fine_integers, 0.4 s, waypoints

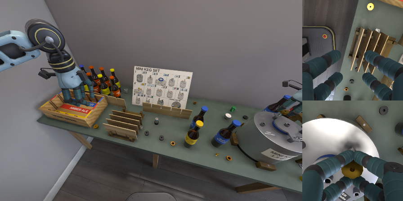R 456 -639 972, 1 1 -100, 54 -84 0, 0, tips 20 -4 130, 19 7 130, -19 4 129, -19 -5 129. L 439 262 1072, 0 0 -100, 100 0 0, 30, tips 18 23 131, 19 -23 131, -19 -23 131, -19 23 131. Base. Head 0 45. Camera 135 -2 1369, 70 0 -71, 0 -100 0
45589,-63917,97157,-30122,-8765,-174,0,1989,-427,12986,1857,719,13013,-1857,404,12861,-1857,-479,12859,43857,26182,107183,22165,22247,22,3035,1836,2310,13075,1857,-2345,13112,-1857,-2256,13112,-1857,2261,13092,0,0,0,-10,7861

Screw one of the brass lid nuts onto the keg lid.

45608,-63741,97230,-30160,-8745,-160,17,1886,612,12461,1857,-919,12171,-1857,-965,12155,-1857,814,12120,43820,26257,107182,22100,22164,-90,3203,1837,2331,13080,1857,-2346,13106,-1857,-2292,13120,-1857,2349,13120,-76,-64,-7,-12,7860
